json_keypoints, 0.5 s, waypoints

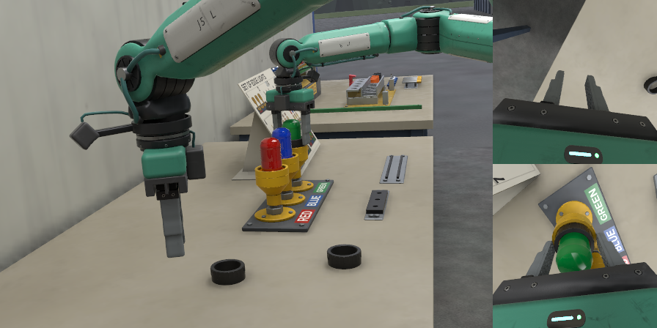R 635 -415 136, 0 1 -100, -94 34 0, 67. L 603 405 181, 0 1 -100, 36 -93 -1, 34. Base. Camera 297 1076 442, 29 -93 -23, -96 -28 -8
{"right": {"points": [634.8, -415.8, 255.8, 675.3, -430.0, 135.6, 593.8, -400.2, 136.0]}, "left": {"points": [603.4, 404.4, 301.4, 612.9, 379.8, 181.2, 593.5, 430.4, 181.5]}, "base": [0.0, 0.0, 0.000]}

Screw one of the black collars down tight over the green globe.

{"right": {"points": [635.6, -415.9, 255.4, 677.5, -406.8, 135.2, 592.5, -424.3, 135.6]}, "left": {"points": [603.6, 404.9, 301.2, 613.2, 380.1, 181.1, 593.8, 430.7, 181.3]}}
